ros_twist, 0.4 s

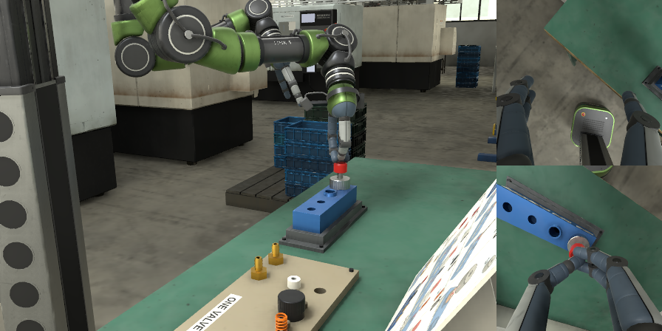R 570 -75 130, 0 -1 -100, -4 100 -1, 0, tips 0 0 141, 12 0 143, -12 1 143. L 505 238 219, 37 7 -93, 8 -100 -4, 126, tips 0 75 145, 12 -74 147, -12 -74 147. Base. Camera 375 -1107 397, 0 97 -26, 100 -1 -3

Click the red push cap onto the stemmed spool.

right_twist: {linear: {x: -0.001, y: -0.001, z: -0.010}, angular: {x: 0.00, y: 0.00, z: 0.00}}
right_gripper: {position: 0.000}
right_thumb: {thumb_x: 0.000, thumb_y: 0.000, thumb_z: 0.000}
right_index: {index_x: 0.000, index_y: 0.000, index_z: 0.000}
right_middle: {middle_x: 0.000, middle_y: 0.000, middle_z: 0.000}
left_twist: {linear: {x: -0.001, y: 0.000, z: 0.000}, angular: {x: -0.01, y: 0.00, z: 0.00}}
left_gripper: {position: 0.126}
left_thumb: {thumb_x: 0.000, thumb_y: 0.000, thumb_z: 0.000}
left_index: {index_x: 0.000, index_y: 0.000, index_z: 0.000}
left_middle: {middle_x: 0.000, middle_y: 0.000, middle_z: 0.000}
cmd_vel: {linear: {x: 0.000, y: 0.000}, angular: {z: 0.000}}
